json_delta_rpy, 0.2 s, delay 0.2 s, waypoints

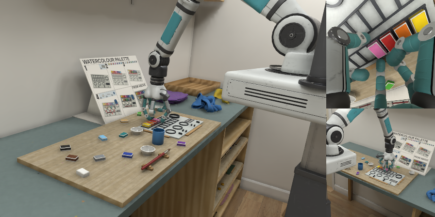R 580 6 40, 0 0 -100, 97 22 0, 36, tips 0 -41 146, 26 -8 108, 11 15 146, -11 15 147, -26 -8 109. Base. Camera -186 875 406, 62 -74 -27, -75 -65 9

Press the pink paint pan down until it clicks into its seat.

{"arm": {"position": {"x": 7.9, "y": 1.9, "z": 16.0}, "rotation": {"roll": 0.0, "pitch": 0.0, "yaw": 0.1}, "thumb": {"thumb_x": 0.0, "thumb_y": 0.1, "thumb_z": 0.0}, "index": {"index_x": -0.4, "index_y": 0.4, "index_z": 0.1}, "middle": {"middle_x": 0.1, "middle_y": 0.3, "middle_z": 0.2}, "ring": {"ring_x": -0.4, "ring_y": 0.3, "ring_z": -0.1}, "little": {"little_x": -0.1, "little_y": 0.0, "little_z": -0.1}}, "base": {"forward": 0.0, "left": -0.4, "turn_left": 0.0}}
